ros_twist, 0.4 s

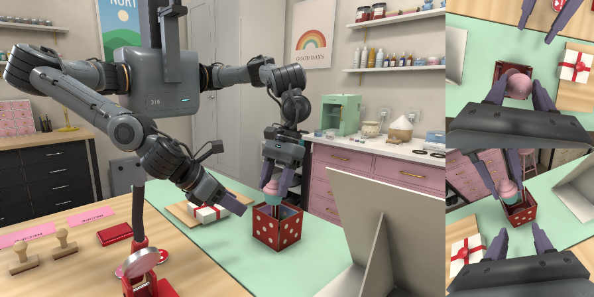R 622 -126 123, 22 74 -64, 96 -28 0, 50. L 640 -10 137, -1 -34 -94, -100 2 1, 52. Base. Camera 1048 -489 407, -76 59 -25, 62 79 -2

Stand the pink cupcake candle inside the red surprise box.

right_twist: {linear: {x: 0.000, y: 0.000, z: 0.000}, angular: {x: 0.00, y: 0.00, z: 0.00}}
right_gripper: {position: 0.050}
left_twist: {linear: {x: 0.032, y: -0.007, z: -0.001}, angular: {x: 0.00, y: 0.00, z: 0.00}}
left_gripper: {position: 0.048}
cmd_vel: {linear: {x: 0.000, y: 0.000}, angular: {z: 0.000}}
